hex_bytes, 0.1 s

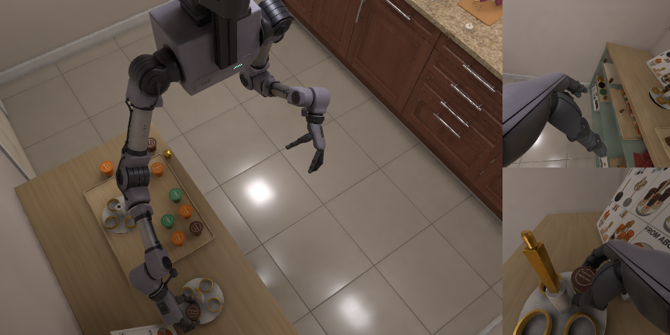R -161 1559 339, 57 81 12, 20 0 -98, 52, tips 15 14 124, 23 80 125, 5 81 125, -12 42 58, -27 39 53. L 203 1406 847, -61 69 -39, -70 -23 68, 96, tips 15 12 123, 26 -105 124, 5 -106 125, -16 -106 122, -40 -102 103. Base. Camera 1614, 2 87 50, 100 -2 0

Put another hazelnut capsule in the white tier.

8008008008008008006698008008008008008008008008008028008167FC7FF80E800800800800800800000800800800800800800800800800800800800800800800800800800
